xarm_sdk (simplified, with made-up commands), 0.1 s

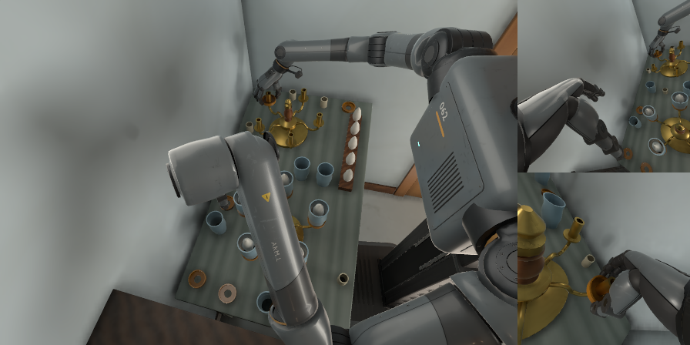R 505 -583 110, 1 -2 -100, 92 39 0, 52, tips 17 12 124, 27 80 124, 6 80 124, -14 43 56. L 559 48 524, 0 -1 -100, -62 78 -1, 96, tips 17 13 122, 29 -106 123, 6 -107 125, -13 -40 67. Base. Camera 394 319 1018, 12 -51 -86, -99 -9 -8
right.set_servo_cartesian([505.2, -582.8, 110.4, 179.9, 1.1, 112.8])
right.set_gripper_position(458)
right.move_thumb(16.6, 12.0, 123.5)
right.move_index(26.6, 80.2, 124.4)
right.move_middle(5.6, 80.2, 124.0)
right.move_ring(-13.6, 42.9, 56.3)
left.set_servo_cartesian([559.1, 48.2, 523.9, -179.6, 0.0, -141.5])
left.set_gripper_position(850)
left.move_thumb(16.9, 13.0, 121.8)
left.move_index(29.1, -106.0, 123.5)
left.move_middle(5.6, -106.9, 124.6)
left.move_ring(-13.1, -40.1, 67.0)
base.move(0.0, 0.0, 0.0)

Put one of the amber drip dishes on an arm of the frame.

right.set_servo_cartesian([505.0, -582.8, 110.1, 180.0, 1.1, 112.8])
right.set_gripper_position(327)
right.move_thumb(18.1, 31.3, 121.3)
right.move_index(25.7, 69.9, 123.4)
right.move_middle(5.6, 71.0, 122.2)
right.move_ring(-13.5, 42.9, 56.2)
left.set_servo_cartesian([559.0, 48.2, 523.9, -179.6, 0.0, -141.5])
left.move_thumb(16.9, 12.7, 122.0)
left.move_ring(-12.9, -40.2, 66.9)
